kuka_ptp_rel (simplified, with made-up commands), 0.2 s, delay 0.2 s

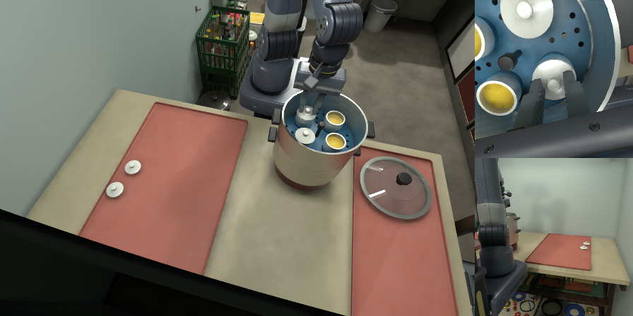R joints -27 3 107 -2 67 28, 338 135 234, 8 0 -100, 0 -100 0, 25. Torso joints 476. Base. Camera 835 60 738, -50 -12 -86, -25 97 1

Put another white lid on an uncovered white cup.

PTP_REL {A1 5.06, A2 -0.62, A3 -2.88, A4 0.41, A5 3.33, A6 -5.28}
